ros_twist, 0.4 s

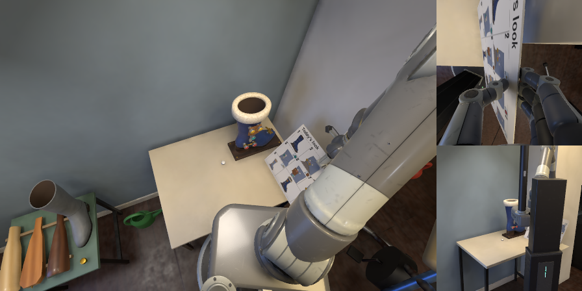R 411 -267 250, 0 0 -100, 42 -91 0, 0, tips 0 -12 175, 30 10 177, 0 10 178, -30 11 178. Base. Head 5 59. Camera 8 161 1005, 51 5 -86, 9 -100 0

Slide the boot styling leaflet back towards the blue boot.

twist: {linear: {x: -0.057, y: 0.111, z: 0.000}, angular: {x: 0.00, y: 0.00, z: 0.03}}
gripper: {position: 0.000}
thumb: {thumb_x: 0.000, thumb_y: -0.002, thumb_z: 0.002}
index: {index_x: 0.000, index_y: 0.000, index_z: 0.000}
middle: {middle_x: 0.000, middle_y: 0.000, middle_z: 0.000}
ring: {ring_x: 0.000, ring_y: 0.000, ring_z: 0.000}
cmd_vel: {linear: {x: 0.000, y: 0.000}, angular: {z: 0.000}}
head: {pan: 0.00, tilt: 0.00}
